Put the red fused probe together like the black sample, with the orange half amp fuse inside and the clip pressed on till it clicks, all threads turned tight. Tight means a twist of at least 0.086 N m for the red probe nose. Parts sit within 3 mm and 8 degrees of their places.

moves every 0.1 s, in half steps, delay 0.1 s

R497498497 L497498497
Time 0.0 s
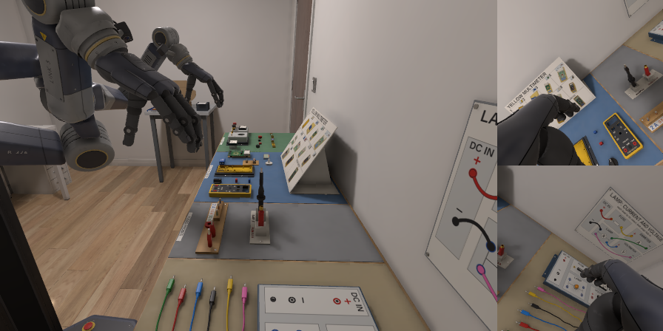C522 R463532354500600500599500487096t515488623i521606624m504606625r487607622l472604602e411544386 L460536479500600500401500512096t515512623i521394624m504394625r487393622l472396602e384535513

R497496497 L497494497
R498486498e500486500 L498484498e502486500
R498470498e500472500 L498470498e500472500
R497458497e500460500 L497456497e502460500
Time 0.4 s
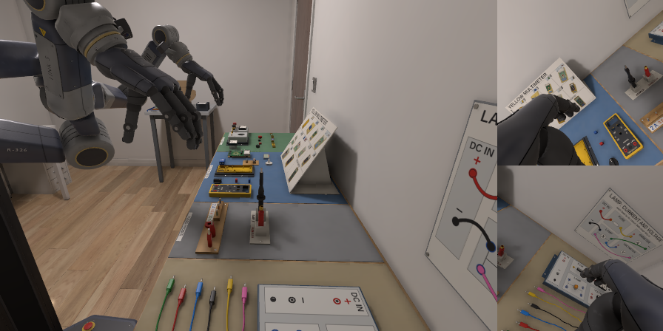C522 R463529354500600500599500487096t515488623i521606624m504606625r487607622l472604602e411542386 L460534479500600500401500512096t515512623i521394624m504394625r487393622l472396602e384534513

R497448497e502452498 L497448497e504454499
R496448499e502452498 L497448497e504454499
R498452498e500454500 L498452500e502456500
R498458498e498458502 L498458500e500458500
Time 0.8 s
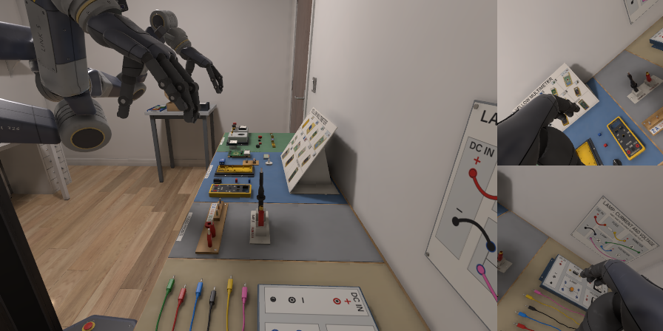C522 R463519354500600500599500487096t515488623i521606624m504606625r487607622l472604602e411532386 L460523479500600500401500512096t515512623i521394624m504394625r487393622l472396602e384524513

R496456499e500458502 L496456499e500458500
R496462499e500464500 L497460497e500462500
R497464497e500464500 L497462497e502464500
R497466497e500468500 L498466498e500468500
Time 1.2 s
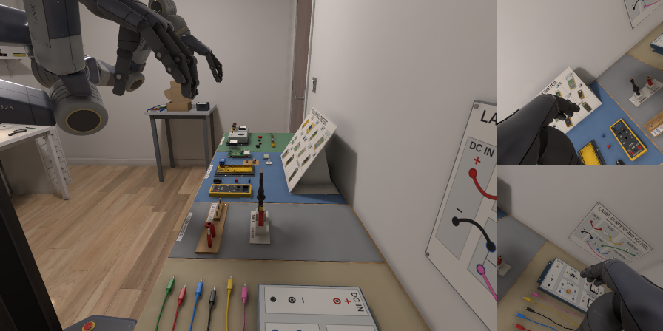C522 R463510354500600500599500487096t515488623i521606624m504606625r487607622l472604602e411523386 L460514479500600500401500512096t515512623i521394624m504394625r487393622l472396602e384515513

R497464497e500466500 L498464498e502466500
R498464498e500466500 L496464499e502466500
R498468498e498470500 L497466497e500470500
R497472497e496472501 L497470497e498470500
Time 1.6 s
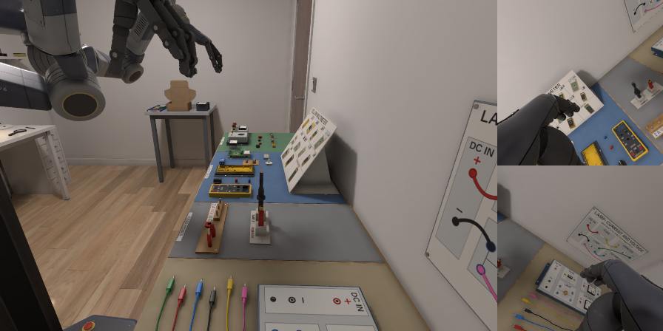C522 R463502354500600500599500487096t515488623i521606624m504606625r487607622l472604602e411515386 L460507479500600500401500512096t515512623i521394624m504394625r487393622l472396602e384507513

R497478497e494478501 L497478497e498476500
hold
L498496498
hold
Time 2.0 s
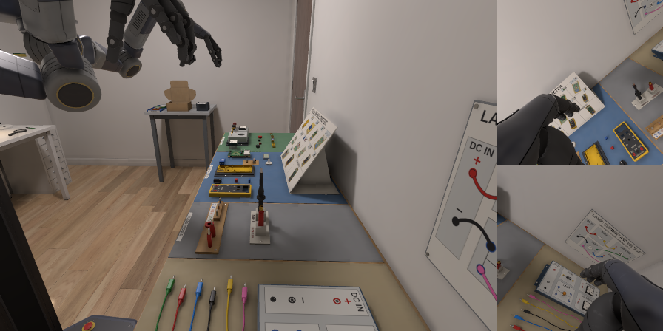C522 R463499354500600500599500487096t515488623i521606624m504606625r487607622l472604602e410511386 L460503479500600500401500512096t515512623i521394624m504394625r487393622l472396602e384502513

hold
hold
B501500500
B508502500
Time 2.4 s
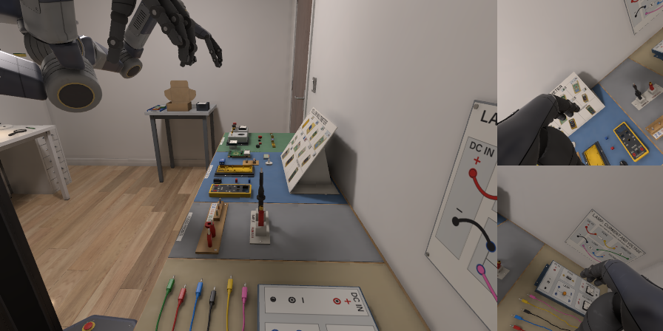C522 R463499354500600500599500487096t515488623i521606624m504606625r487607622l472604602e411511386 L460503479500600500401500512096t515512623i521394624m504394625r487393622l472396602e384502513

B520505500
B532509500
B541511500
B546512500
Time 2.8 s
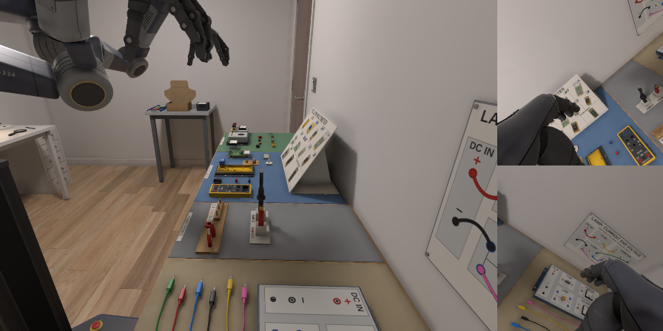C522 R472498355501600500599499487096t515488623i521606624m504606625r487607622l472604602e418511387 L469503481500600500401500512096t515512623i521394624m504394625r487393622l472396602e392502514

B546512500
B541511500
B533509500
B521506500
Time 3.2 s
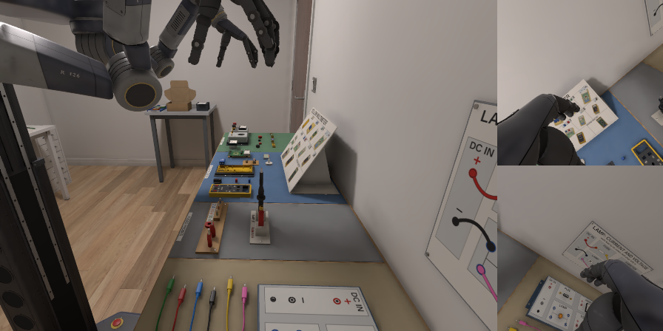C522 R494500358500600500599500487096t515488623i521606624m504606625r487607622l472604602e438511390 L492504483499600500401499512096t515512623i521394624m504394625r487393622l472396602e412502517

B508502500
hold
hold
hold
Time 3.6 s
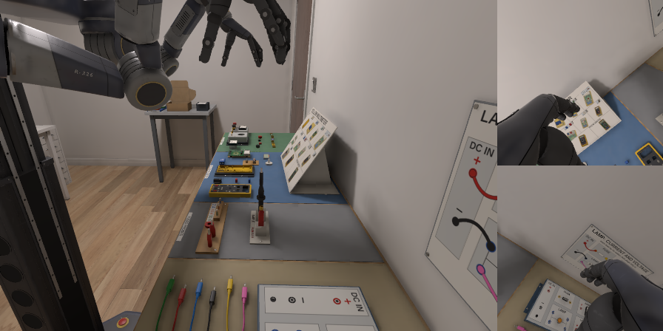C522 R496499359500600500599500487096t515488623i521606624m504606625r487607622l472604602e444511391 L493503484500600500401500512096t515512623i521394624m504394625r487393622l472396602e417502518

hold
hold
hold
hold
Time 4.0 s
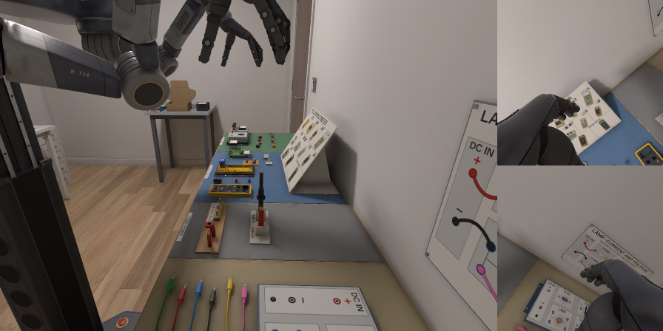C522 R497499359500600500599500487096t515488623i521606624m504606625r487607622l472604602e444511391 L494503484500600500401500512096t515512623i521394624m504394625r487393622l472396602e417502518

hold
hold
hold
Li499500500m500507500r500502500
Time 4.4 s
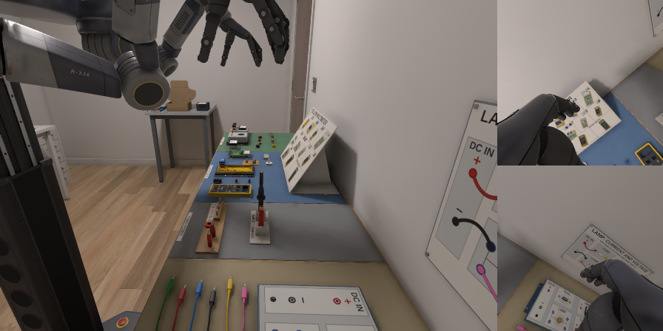C522 R496499359500600500599500487096t515488623i521606624m504606625r487607622l472604602e444511391 L493503484500600500401500512096t515512623i521394624m504394625r487393622l472396602e417502518

L500500498i497500500m500533494r500520501l501508504
R498500498 Li495500500m501555473r501552487l503537506
Lm502549457r502561457l507561486
Li497500500m502526462r502540448l506552460
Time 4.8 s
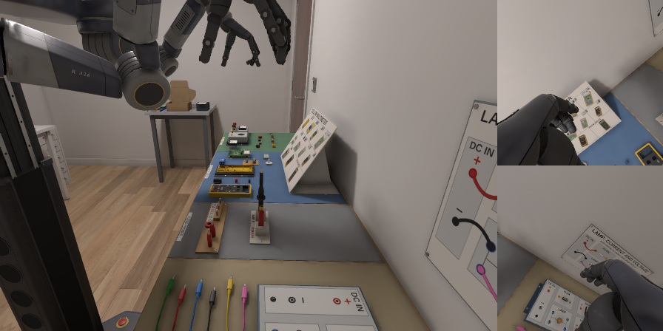C522 R497499359500600500599500487096t515488623i521606624m504606625r487607622l472604602e444511391 L494503484500600500401500512079t515512623i517395624m505442608r488434615l474422609e417502518

Lm501508479r502512463l504525456
Lm500503492r501501488l500503475
Lm500500495r500500498l500500492
Lr500500498l501500498
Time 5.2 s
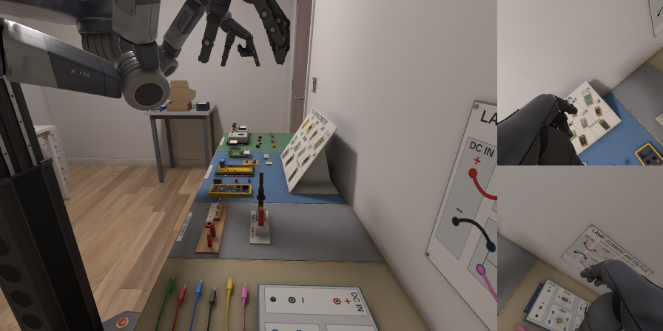C522 R497499359500600500599500487096t515488623i521606624m504606625r487607622l472604602e444511391 L494503484500600500401500512071t515512623i515395624m506457577r490460570l478461564e417502518

L499498496r500500496l500500496
L504500491498502498500r500500498l500499497
L509502486499504494500r500500499l500500498e520518492
L515502479498504491500l500500499e527530490
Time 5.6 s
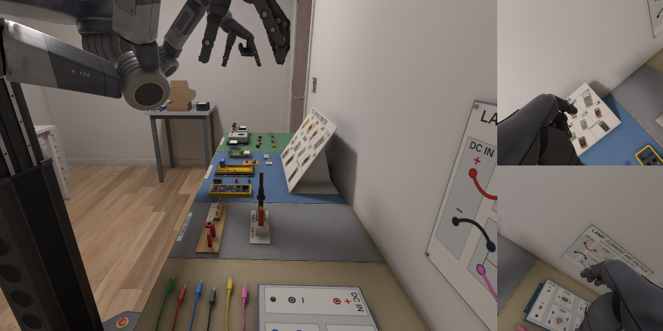C522 R497499359500600500599500487096t515488623i521606624m504606625r487607622l472604602e444511391 L495503483501600499401501513072t515512623i515395624m506456575r490460567l479461560e418503517

L523504470496504491500e536534485
L529506463496506489500e541542480
L532508456495508485500e545550473
L534510448493506484500e549558466
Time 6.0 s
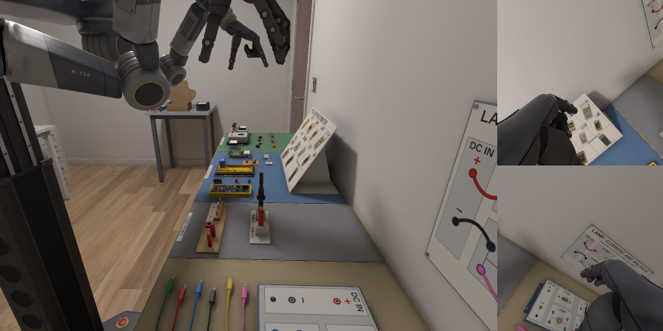C522 R497499359500600500599500487096t515488623i521606624m504606625r487607622l472604602e444511391 L501505476509600496402509517072t515512623i515395624m506456575r490460567l478461559e425510514

L535512442491506484500e551564456
L537514436489506483500e551570446
L534518432489504483500e549574435
L531524427487504485500e543578426
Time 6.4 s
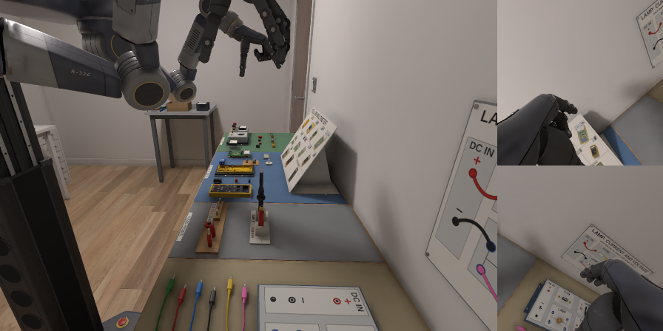C522 R497499359500600500599500487096t515488623i521606624m504606625r487607622l472604602e444511391 L510508463520597488405522521072t515512623i515395624m506456575r490460567l478461559e436524505

L527528424485502486500e535578416
L523534423486500489500e525578407
L515542423485496493500e512576402
L506550426487494495500e496574399
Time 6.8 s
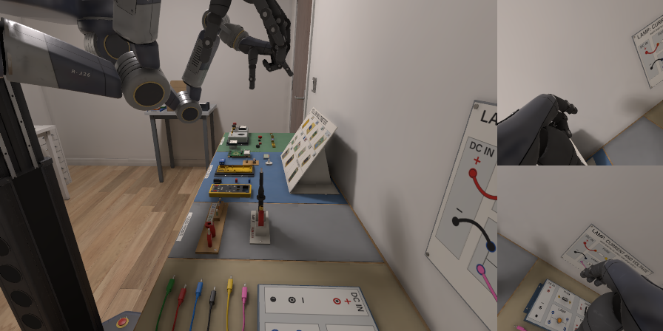C522 R497499359500600500599500487096t515488623i521606624m504606625r487607622l472604602e444511391 L517515447529593478407533518072t515512623i515395624m506456575r490460567l478461559e444540487

L497558430490494498500e482570398
L488566434491492502500e467564400
L479574438494490507500e453556408
L469578446498490510500e439548417
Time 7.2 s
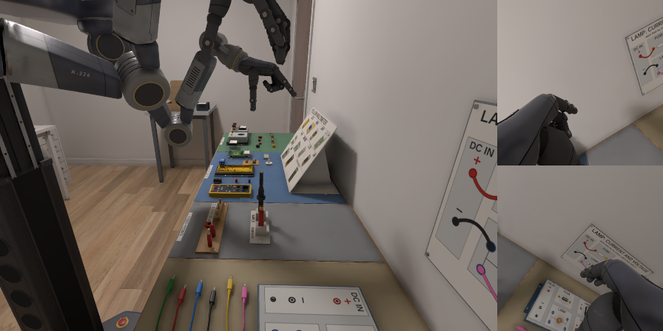C522 R497499359500600500599500487096t515488623i521606624m504606625r487607622l472604602e444511391 L516529432530591472406534510072t515512623i515395624m506456575r490460567l478461559e440556465

L459582454504490511500e428540427
L451586464510490512500e421534441
L442586475513492515500e416526455
L438580486515492514500e415518469
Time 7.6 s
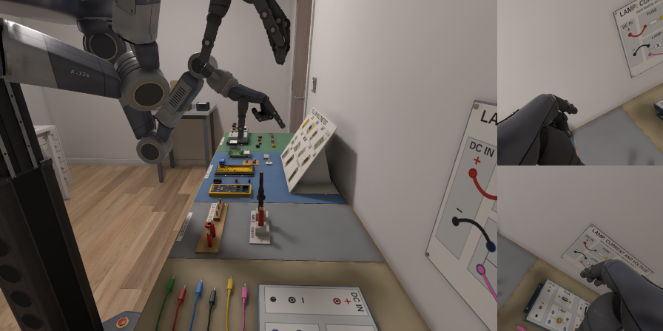C522 R497499359500600500599500487096t515488623i521606624m504606625r487607622l472604602e444511391 L507548423523595478403525504072t515512623i515395624m506456575r490460567l478461559e424565449

L435574498520492513500e414510483
L433568508524494513500e419504494
L435558514524496511500
L438550521525496510500
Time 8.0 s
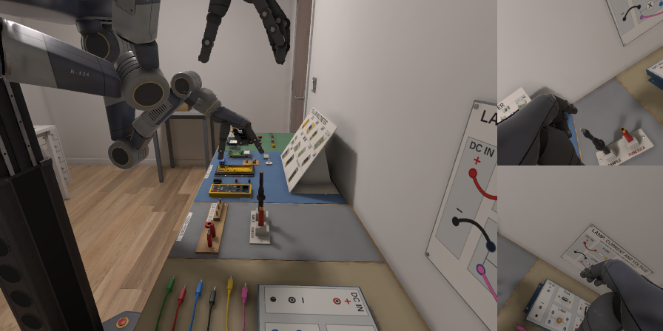C522 R497499358500600500599500487096t515488623i521606624m504606625r487607622l472604602e444511391 L492564424514599494401514502072t515512623i515395624m506456575r490460567l478461559e405568445

L443540526525498508500
L451532528525500506500e450492524
L457524527523500505500e461492528
L466516525521502505500e468490524
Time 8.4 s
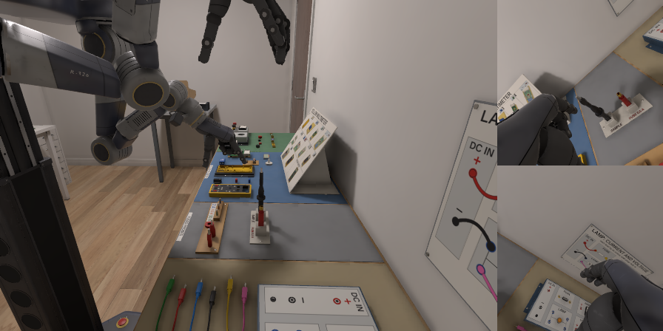C522 R497499358500600500599500487096t515488623i521606624m504606625r487607622l472604602e444511391 L481572431509599512400509503072t515512623i515395624m506456575r490460567l478461559e390566448

L472510525518500502500e473490519
L478508518514500501500e478492516
L483504511510500500500e487496511
L490500506
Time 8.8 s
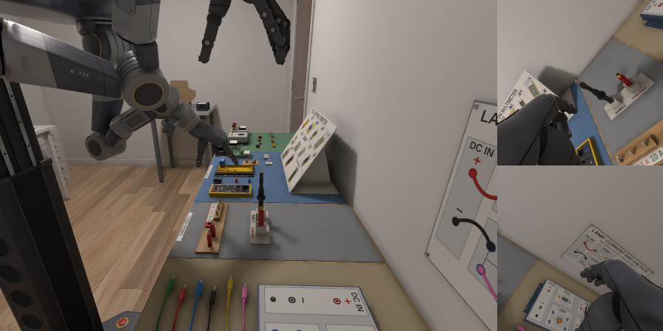C522 R497499359500600500599500487096t515488623i521606624m504606625r487607622l472604602e444511391 L475575436508597524400507505072t515512623i515395624m506456575r490460567l478461559e383564453

L495500503502500500500
hold
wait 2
L498498498
L498504498t500492501i500513501
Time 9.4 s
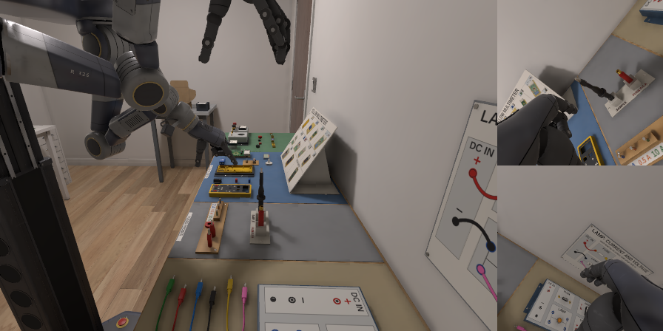C522 R497499359500600500599500487096t515488623i521606624m504606625r487607622l472604602e444511391 L475575437508596526400507505072t515512623i515395624m506456575r490460567l478461559e382564454

L498514498t500488501i500516501
L496522499t500487501i500514501
L496528499t500487500i500513500
L498528500t500487500i500513500
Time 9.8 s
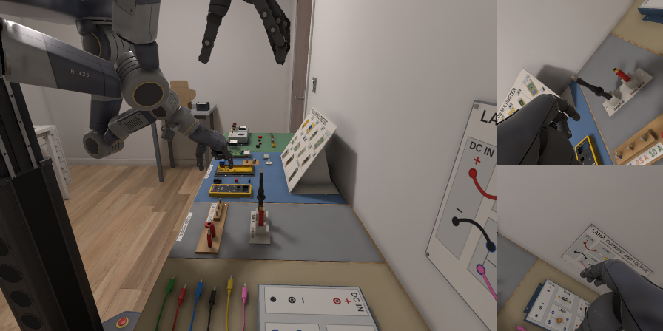C522 R497499359500600500599500487096t515488623i521606624m504606625r487607622l472604602e444511391 L475578437508596526400507505050t515499624i515412625m506456575r490460567l478461559e381563455

L498528500t500487500i500511500
L498528500t500488500i500512500
L498528498t500490500i500512500
L497528497t500491500i500511500
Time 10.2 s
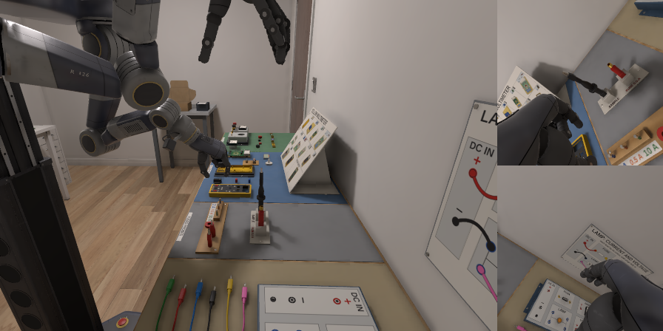C522 R497499359500600500599500487096t515488623i521606624m504606625r487607622l472604602e444511391 L475585437508596526400507505026t515483624i515428625m506456575r490460567l478461559e378562456

L496528499500502500500t500491500i500505500
L498528500t500496500
L498528500t501488497i502514496m500500498r500500498l501500499
L498528500t500498500i500502500m500500499r500500499l501500500
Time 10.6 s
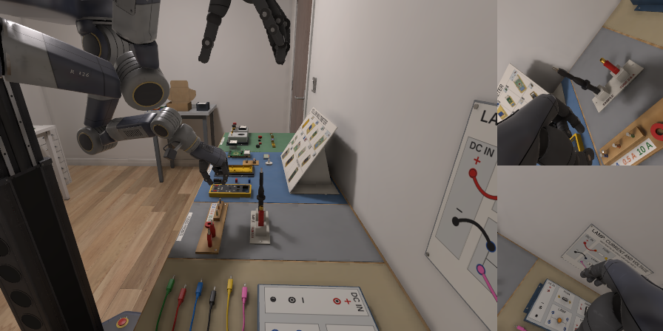C522 R497499359500600500599500487096t515488623i521606624m504606625r487607622l472604602e444511391 L475591437508596525400507506014t515474624i515435625m506456575r490460566l478461559e375561457

L497528497t500495499i500504499
L497528497t501482494i502515494m500500498r500499498l500499499
L498528500t500498500i500501500m500500501r500500501l500500501
L498528500t499505502i498491503r500500501l500500501
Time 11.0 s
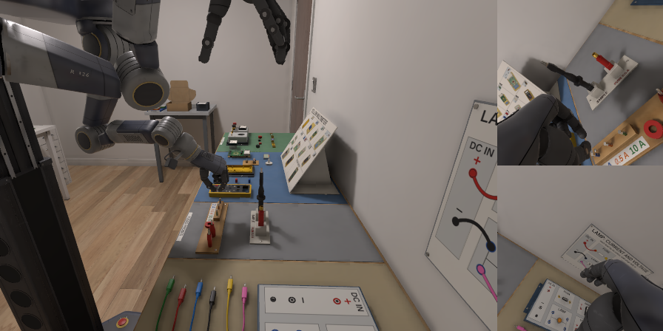C522 R497499359500600500599500487096t515488623i521606624m504606625r487607622l472604602e444511391 L475598437508596526400507506000t516461621i517449622m506456573r490459565l479461559e374560458

L498528500
L497528497
L497528497i500498500
L498528500
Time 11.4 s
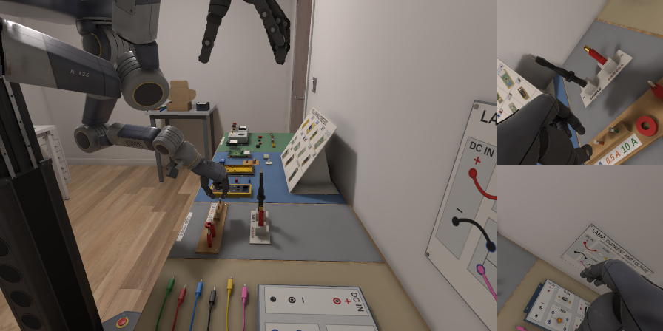C522 R497499359500600500599500487096t515488623i521606624m504606625r487607622l472604602e444511391 L475604437508596525400507506008t515469624i515438626m506456575r490460566l479461560e373559458

L498528500
L498524498
L498518498
L498510500
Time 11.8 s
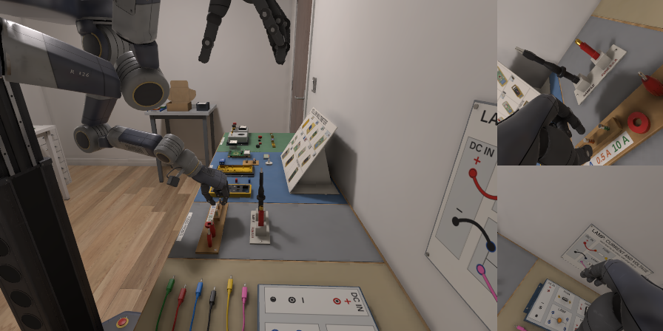C522 R497499359500600500599500487096t515488623i521606624m504606625r487607622l472604602e444511391 L475610437508596525400507506008t515470624i516437625m506456575r490460566l479461560e373559458

L498504500
hold
hold
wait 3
L497496497
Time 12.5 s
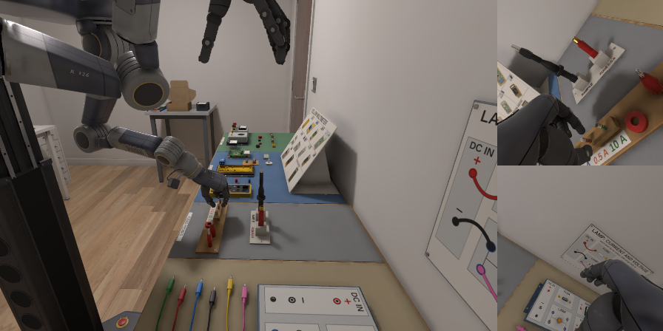C522 R497499359500600500599500487096t515488623i521606624m504606625r487607622l472604602e444511391 L475611437508596525400507506008t515470624i516437625m506456575r490460566l479461560e373559458

hold
hold
hold
R496500483e502490500 Lt500495500i500505500
R494500462e501478506 L498500500
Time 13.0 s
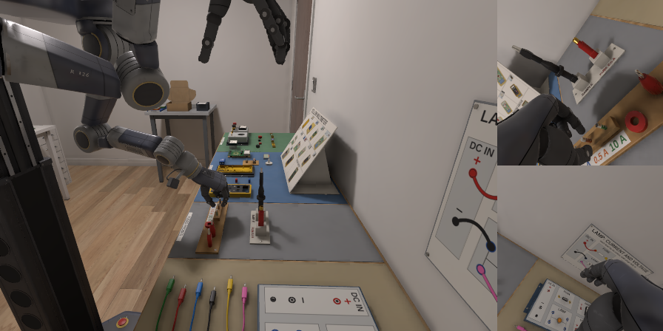C522 R497499359500600500599500487096t515488623i521606624m504606625r487607622l472604602e444511391 L474611436508596525400507506008t515470624i516437625m506456575r490460566l479461560e373559458

R491498441e505464505 Lt500495500i500505500
R488498426e510454502 L498498500t500496500i501505500
R488498417e515446495 L498488498t500496500i501505500
R486498415e516438491 L499476496t500496500i501506500
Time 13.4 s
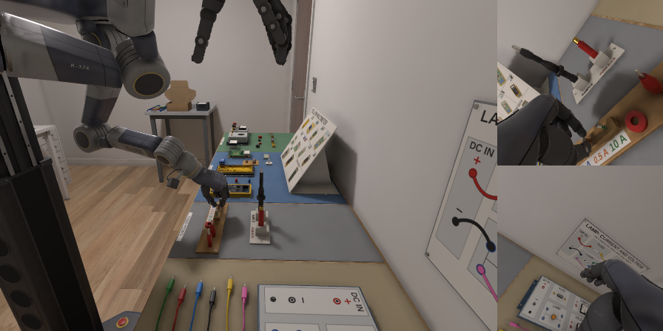C522 R495499347500600501599500487096t515488623i521606624m504606625r487607622l472604602e445504392 L474611437508596525400507506000t515464624i516443626m506456574r490460566l479461560e373559458

R486498415e517436487 L508458492t500499499i500502499
R488498417e516436483 L518448484t501495498i501506497m500500498r500500498l500500498
R487498419e515430477 L536450467i501505498m500500497r500500497
R488500424e515432470 L554458452t501493499i501505499m500500497r500500497l501500497
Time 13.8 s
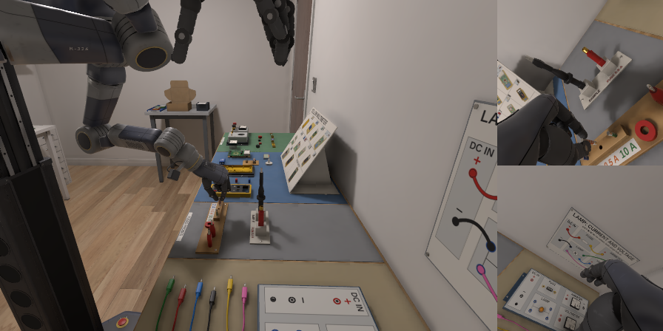C522 R493499329500600501599500487096t515488623i521606624m504606625r487607622l472604602e449490389 L476603435508596525400507506000t515463624i516446625m506456574r490460566l479461559e375560457

R491500439e515454470 L564460444m500500497r500500497
R495500460 L568460441i501506498m500500497r500500497l500500498
R496498481 L570460442m500500497l500499498
L568460441t501494498m500500497r500499498
